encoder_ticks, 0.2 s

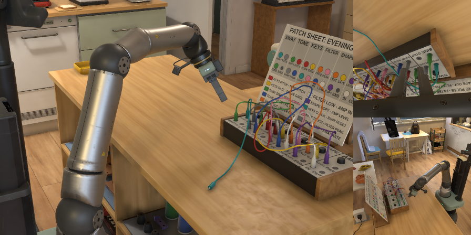R joints -38 21 -11 75 -27 77 59, 580 179 156, 35 -38 -86, 49 85 -17, 18. Torso joints 270. Base. Camera -234 -982 677, 45 80 -39, 87 -49 0
1619,2284,1918,2900,1746,2923,2720,18,270,0,0,2048

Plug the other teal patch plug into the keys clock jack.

1704,2276,1946,2896,1843,2988,2508,18,270,0,0,2048
